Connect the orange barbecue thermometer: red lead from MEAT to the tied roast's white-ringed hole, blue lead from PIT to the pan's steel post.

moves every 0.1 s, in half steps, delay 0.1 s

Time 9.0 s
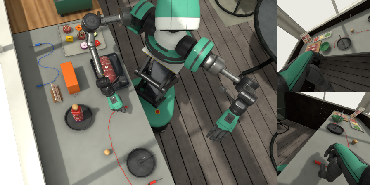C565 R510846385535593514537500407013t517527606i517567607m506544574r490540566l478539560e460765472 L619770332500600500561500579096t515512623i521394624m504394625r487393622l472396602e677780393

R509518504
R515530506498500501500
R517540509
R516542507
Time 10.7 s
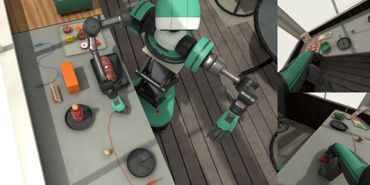C565 R514857387534593513537499407006t518532606i518561608m506544574r490540566l478539560e461770470 L619770332500600500561500579096t515512623i521394624m504394625r487393622l472396602e677780393

Rt499502500i500495500
Rt499502500i500495500
Rt499503501i500495501
Rt500503499i501497498m500500499l501500499
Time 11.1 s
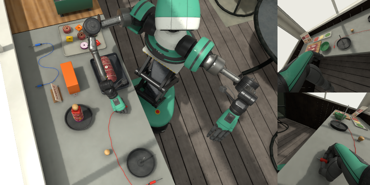C565 R514857387534593513537499407002t518533606i518557608m506544574r490540566l478539560e461770470 L619770332500600500561500579096t515512623i521394624m504394625r487393622l472396602e677780393

Rt501511494i502490493m500500497r500500497l501500498
Rt502519488i504483487l501500497
Rt502520489i504482488m500500497r500500497
R501504502t502520489i504481488m500500497r500500497l501500497
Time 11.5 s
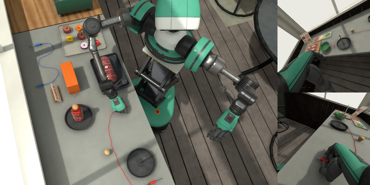C565 R514857387534593513537499407000t519535604i519556606m506544572r490540564l479539557e461770470 L619770332500600500561500579096t515512623i521394624m504394625r487393622l472396602e677780393

R498494501m500500497r500500497
R498482501t502520488m500500497l500500498
R497468502500498500500t502519489i504482488m500500497r500500497l500500498
R493456504497494504500t501515492i503486491m500500497l500500498
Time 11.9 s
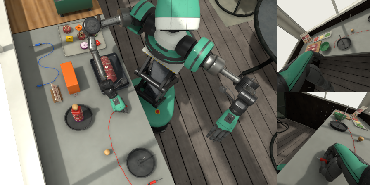C565 R514855387534593513537500407000t519535606i519556607m506544568r490540561l479539555e461769470 L619770332500600500561500579096t515512623i521394624m504394625r487393622l472396602e677780393

R482452508491486509500t500510495i502490494m500500497r500501497l500501498
R469452515487476514500t500509495i502491494m500500497r500501497l500501498
R452456520482466521500m500500497l500501498
R441462526477458529500t501510495i502490494m500501498r500501499
